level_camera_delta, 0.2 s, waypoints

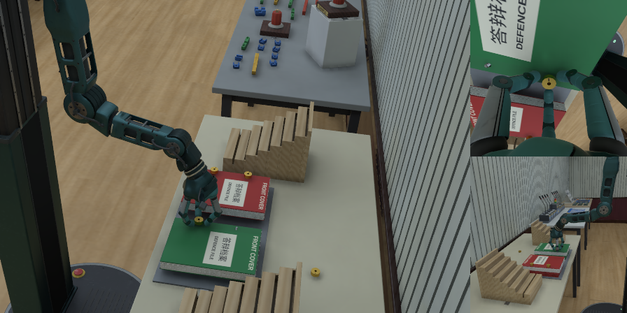R -38 1080 1242, 0 100 0, -92 0 39, 33, tips 0 -25 152, 21 12 153, -21 12 152. Base. Camera 1900, 3 57 82, 100 -6 0

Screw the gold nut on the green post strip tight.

R499500500500499500501i500500500m500500500 B500500500
